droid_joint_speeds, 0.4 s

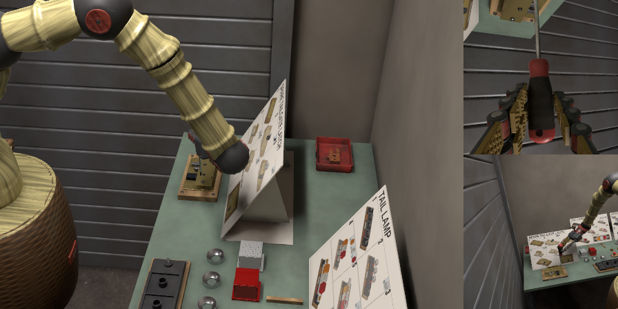R joints -3 28 36 87 64 79 28, 505 273 226, -34 86 -37, -93 -36 0, 32. Torso joints 263. Base. Camera 647 -972 1078, -4 80 -59, 100 5 0

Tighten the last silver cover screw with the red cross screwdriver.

[0.00, 0.06, 0.00, -0.05, 0.00, -0.01, -0.02, 1.00, 0.000, 0.000, 0.000, 0.000]
